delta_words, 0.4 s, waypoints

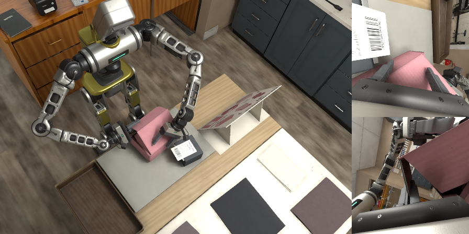R -67 1391 766, 79 -8 61, 39 83 -40, 2. L 56 1436 672, -53 73 -43, -76 -63 -13, 84. Base. Camera 1546, 8 86 50, 100 -9 0

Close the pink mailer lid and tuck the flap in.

R right 3 down 8 near 4 tipaway 4 tipleft 3 open 10 L left 1 down 1 away 1 tipaway 0 close 1
